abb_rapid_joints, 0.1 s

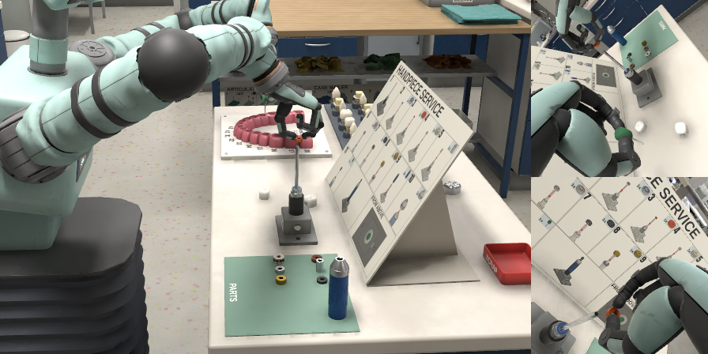R joints 126 61 -93 115 -124 86 -121, 501 -91 184, 0 -1 -100, 100 0 0, 4, tips 14 26 91, 17 48 92, 5 37 53. L joints 85 71 -46 113 131 -84 18, 455 130 184, 0 0 -100, -34 94 0, 4, tips 15 -27 90, 16 -48 92, 5 -38 54. Torso joints 210. Base. Camera 367 -1280 642, 6 91 -40, 100 -6 0
T_ROB_R: MoveAbsJ [126.3,61.2,-93.1,115.2,-123.9,86.4,-121.5], vmax, fine, tool0;
T_ROB_R: g_MoveTo 3.9;
T_ROB_R: Set_thumb [14.2,26.0,91.0];
T_ROB_R: Set_index [16.7,47.6,92.1];
T_ROB_R: Set_middle [5.3,37.5,53.1];
T_ROB_L: MoveAbsJ [84.5,71.1,-46.2,113.3,131.3,-83.7,18.0], vmax, fine, tool0;
T_ROB_L: g_MoveTo 3.5;
T_ROB_L: Set_thumb [14.9,-26.8,90.1];
T_ROB_L: Set_index [15.7,-48.0,91.5];
T_ROB_L: Set_middle [5.4,-37.8,54.1];
Set_torso [209.7];
Set_base [0.0,0.0,0.0];

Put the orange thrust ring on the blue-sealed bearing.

T_ROB_R: MoveAbsJ [125.9,59.7,-93.1,115.5,-124.7,86.5,-119.5], vmax, fine, tool0;
T_ROB_R: g_MoveTo 0.0;
T_ROB_R: Set_thumb [15.4,35.3,86.6];
T_ROB_R: Set_index [17.3,39.5,87.5];
T_ROB_L: MoveAbsJ [84.6,71.1,-46.1,113.4,131.3,-83.7,18.0], vmax, fine, tool0;
T_ROB_L: g_MoveTo 0.0;
T_ROB_L: Set_thumb [15.3,-29.9,89.1];
T_ROB_L: Set_index [16.0,-43.7,89.2];
T_ROB_L: Set_middle [5.4,-37.3,54.4];
Set_base [0.0,0.1,0.0];
